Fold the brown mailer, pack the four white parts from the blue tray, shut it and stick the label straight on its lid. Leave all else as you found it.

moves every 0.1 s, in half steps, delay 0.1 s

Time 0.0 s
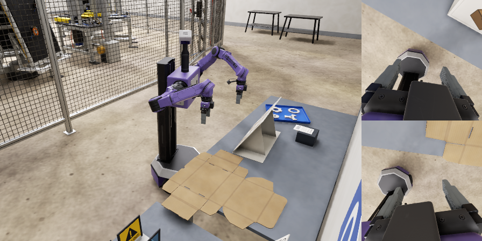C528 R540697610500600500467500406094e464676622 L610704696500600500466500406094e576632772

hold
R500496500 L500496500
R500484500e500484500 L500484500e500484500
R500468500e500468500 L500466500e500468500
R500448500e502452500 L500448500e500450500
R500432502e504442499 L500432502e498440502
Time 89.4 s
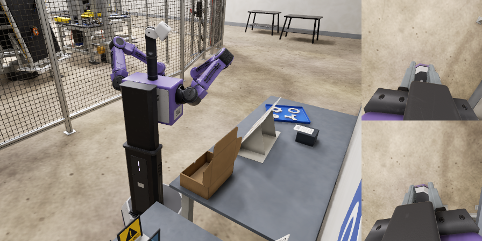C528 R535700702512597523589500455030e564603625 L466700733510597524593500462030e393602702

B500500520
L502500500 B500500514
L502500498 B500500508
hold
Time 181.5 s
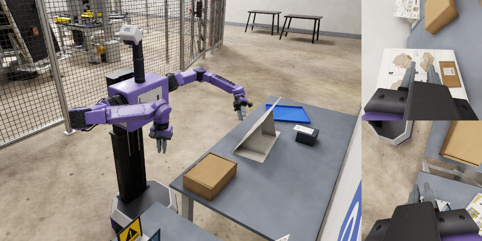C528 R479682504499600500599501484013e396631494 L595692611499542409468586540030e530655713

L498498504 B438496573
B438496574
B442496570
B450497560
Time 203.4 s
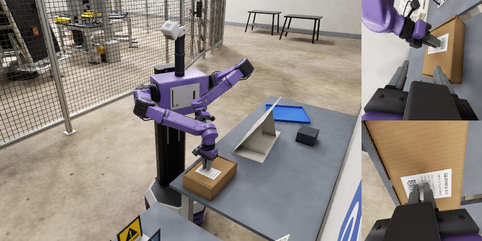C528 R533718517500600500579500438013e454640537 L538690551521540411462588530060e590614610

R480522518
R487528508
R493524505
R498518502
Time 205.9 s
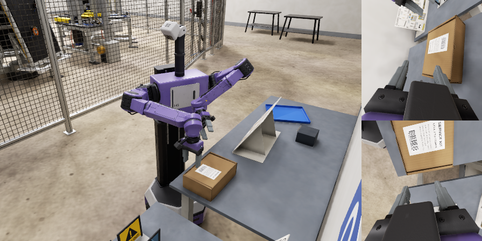C528 R512695495500600501579500438060e441634538 L538690551521539411462588530060e590614610

hold
R495496493498500502500
hold
R500500500
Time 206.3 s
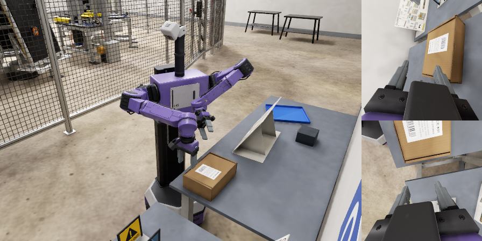C528 R508691489500600501579500438060e440633538 L538690551521540411462588530060e590614610

hold
hold
hold
hold
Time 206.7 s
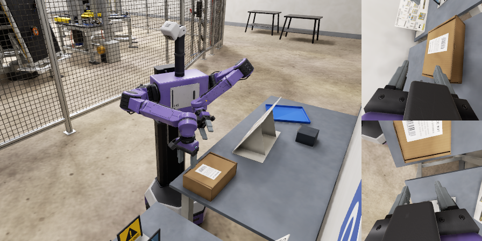C528 R508691489500600500579500438060e440633538 L538690551521540411462588530060e590614610

hold
hold
hold
hold
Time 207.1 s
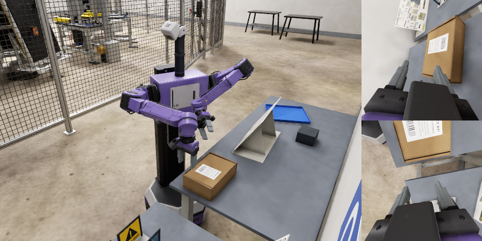C528 R508691489500600500579500438060e440633538 L538690551521540411462588530060e590614610

done
